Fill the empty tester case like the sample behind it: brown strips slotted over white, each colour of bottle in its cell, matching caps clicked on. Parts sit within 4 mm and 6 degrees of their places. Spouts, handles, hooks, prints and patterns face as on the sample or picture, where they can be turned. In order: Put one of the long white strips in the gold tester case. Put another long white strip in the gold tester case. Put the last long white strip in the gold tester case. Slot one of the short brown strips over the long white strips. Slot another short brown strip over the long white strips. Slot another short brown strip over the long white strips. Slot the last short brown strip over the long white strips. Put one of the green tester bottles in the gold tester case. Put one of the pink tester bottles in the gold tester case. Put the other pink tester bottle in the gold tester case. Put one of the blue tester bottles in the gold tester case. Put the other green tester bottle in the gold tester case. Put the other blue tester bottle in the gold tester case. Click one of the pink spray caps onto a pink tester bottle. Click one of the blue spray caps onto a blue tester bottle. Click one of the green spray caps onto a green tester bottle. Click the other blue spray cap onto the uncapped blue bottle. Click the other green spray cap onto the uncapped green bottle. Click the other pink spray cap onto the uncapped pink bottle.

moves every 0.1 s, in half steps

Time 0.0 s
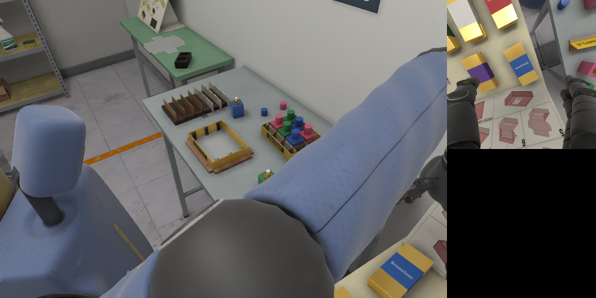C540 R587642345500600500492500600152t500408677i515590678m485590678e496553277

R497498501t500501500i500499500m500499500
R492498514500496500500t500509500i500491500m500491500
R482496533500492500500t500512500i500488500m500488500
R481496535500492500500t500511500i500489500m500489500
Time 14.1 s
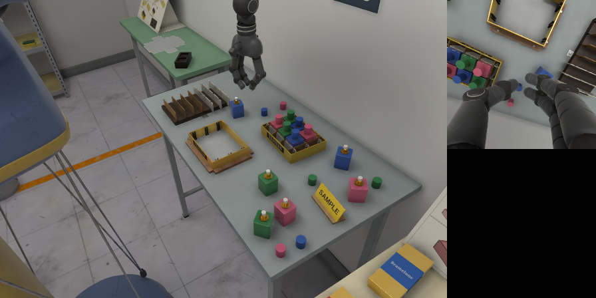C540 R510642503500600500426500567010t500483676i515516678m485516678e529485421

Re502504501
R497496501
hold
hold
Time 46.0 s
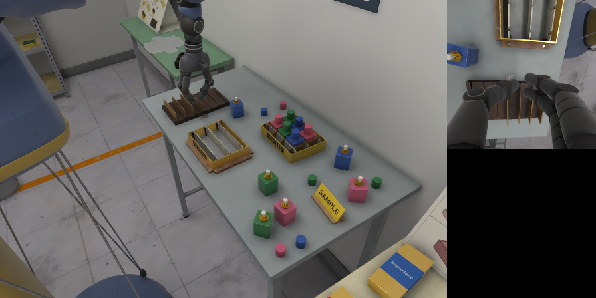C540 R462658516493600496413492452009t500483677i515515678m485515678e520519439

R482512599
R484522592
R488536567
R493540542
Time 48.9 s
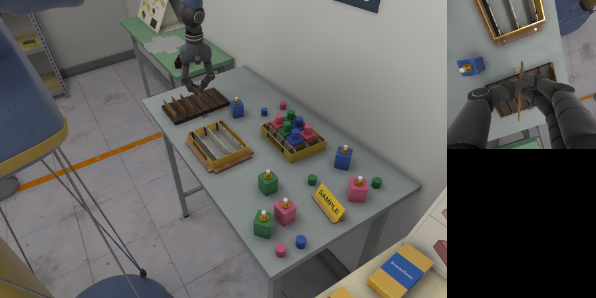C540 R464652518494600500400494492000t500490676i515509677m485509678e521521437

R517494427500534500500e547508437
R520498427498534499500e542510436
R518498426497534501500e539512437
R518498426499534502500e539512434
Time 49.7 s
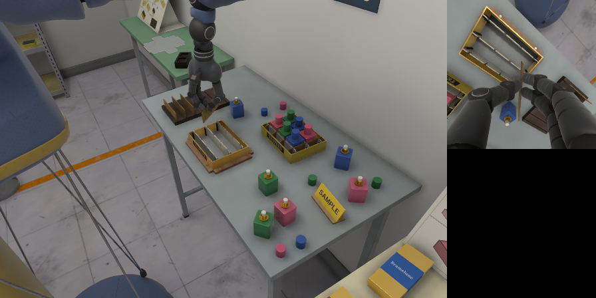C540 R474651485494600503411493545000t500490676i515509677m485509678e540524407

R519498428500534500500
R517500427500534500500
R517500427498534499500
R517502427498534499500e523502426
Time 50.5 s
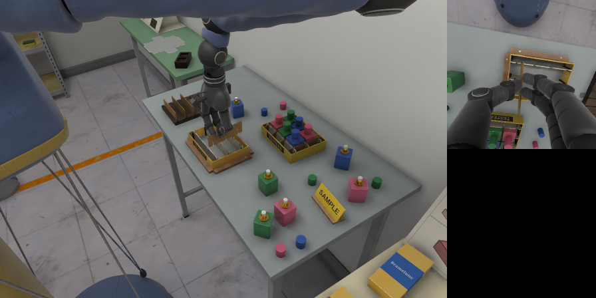C540 R483656454496600506445493583000t500490676i515509677m485509678e549529374

R504530477500520500500
R500518491
hold
hold
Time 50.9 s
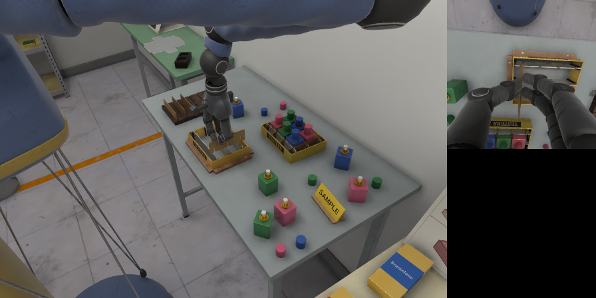C540 R484660452497600506451493587000t500490676i515509677m485509678e549533371

hold
R498500499
R496504500
R496508500
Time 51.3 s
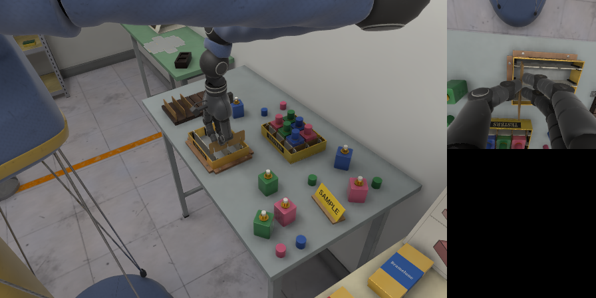C540 R483661452497600506451493587000t500490676i515509677m485509678e549533371

R496508500e499500502
R496508500e499500502
R496508503e499506497
R497508501e497512496
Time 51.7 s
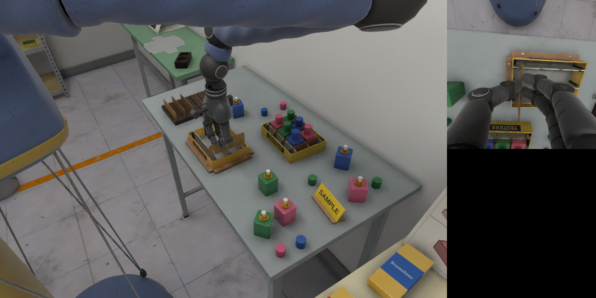C540 R483663452497600506451493587000t500490676i515509677m485509678e549534372

R498508499
R497510498
R497508498
R497508501
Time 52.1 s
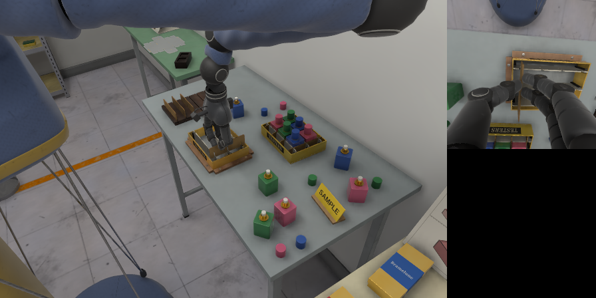C540 R483666452497600506451493587000t500490676i515509677m485509677e548536371

R497510501
R497512501
R497510501
R498508499
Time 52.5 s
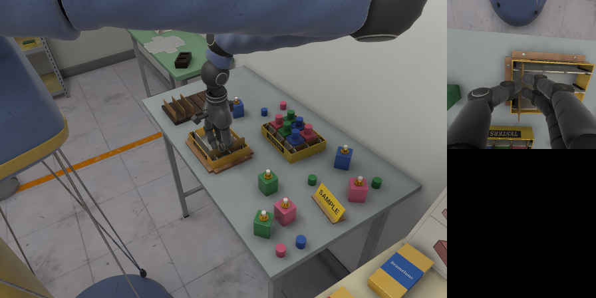C540 R483668452497600506451493587000t500490676i515509677m485509677e548538372

R498508499
R496510500
R496510500
R497508498
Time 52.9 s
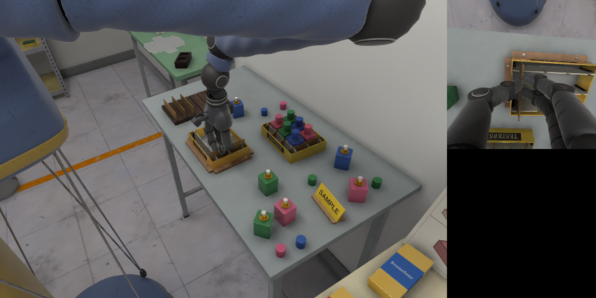C540 R483670452497600506451493587000t500490676i515509677m485509677e548539372

hold
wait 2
Rt500512494i500491496m500490495
R497496501t500504499i500497499m500497499
R497494501t500499500i500501500m500501500
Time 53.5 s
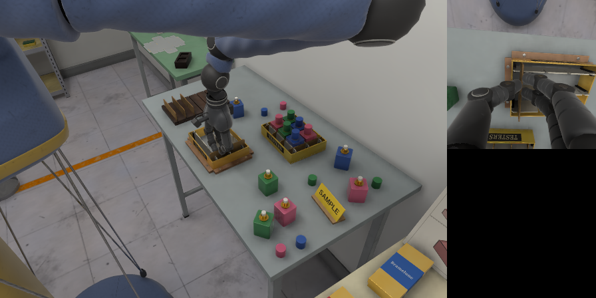C540 R483670452497600506451493587000t500490676i515510677m485510677e548539372

R497492501498500499500t500498500i500502500m500502500
R498480499497500498500t500497500i500503500m500503500
R502470501493500496500t500497500i500503500m500503500
R515472502488500493500e498470537
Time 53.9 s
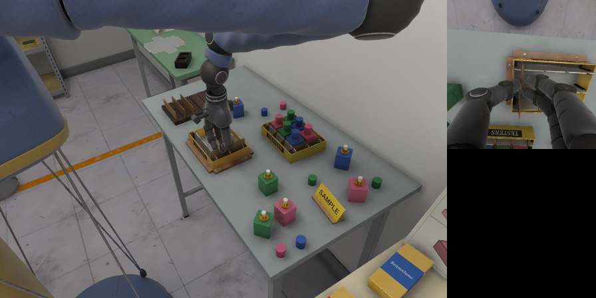C540 R484667452498600503451496587003t500487676i515513678m485513678e548537374

R529484502484500491500t500498500m500502500
R529498502484500491500t500498500i500501500
R520508502488502493500t500498500i500501500m500501500
R510514499m500501500
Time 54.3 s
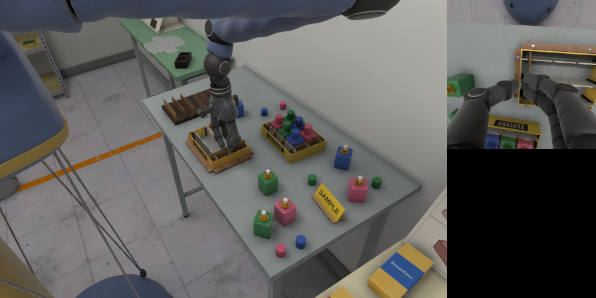C540 R490666452504600493452508587007t500484676i515514678m485514678e547533383

R499516497
R497516498i500501500
R497516501
R496512503
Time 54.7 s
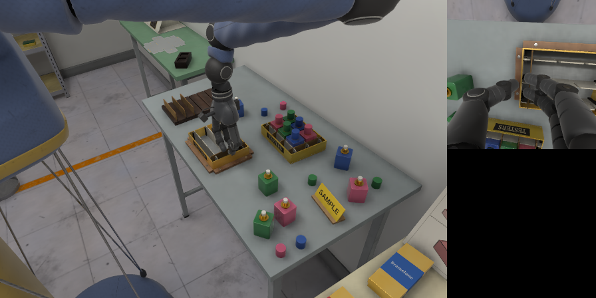C540 R490670452504600492452509587008t500484676i515514677m485514677e546536384

R497508501m500502501
hold
Ri500503502m500503502
Rm500504502
Ri500504502
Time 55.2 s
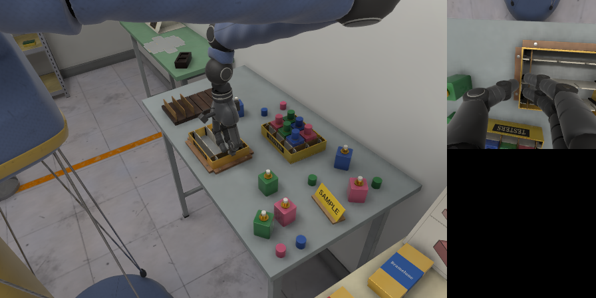C540 R490671452504600493451508587007t500484676i515514677m485513677e546536383

R496500500498498499500i500504502
R496480503498494499500m500505502
R492458510501486498500i500504502e504468505
R483448527503476499500i500501500m500501500
